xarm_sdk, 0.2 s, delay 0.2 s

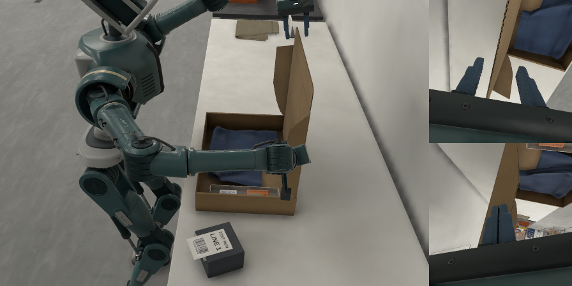R 567 -317 1099, 27 73 -62, -91 -1 -41, 0. L 596 108 1284, 19 0 -98, -98 -1 -19, 50. Base. Camera 409 -1174 1811, -5 79 -61, 100 7 1
right.set_servo_cartesian([567.4, -316.7, 1098.8, -146.4, 41.6, -65.3])
right.set_gripper_position(4)
left.set_servo_cartesian([596.4, 107.8, 1284.5, -169.3, 0.0, -89.6])
left.set_gripper_position(385)
base.move(0.0, 0.0, 0.0)

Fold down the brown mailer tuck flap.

right.set_gripper_position(40)
left.set_servo_cartesian([605.3, 108.2, 1257.9, -170.3, -0.1, -89.5])
left.set_gripper_position(331)
base.move(0.1, 0.1, 0.0)
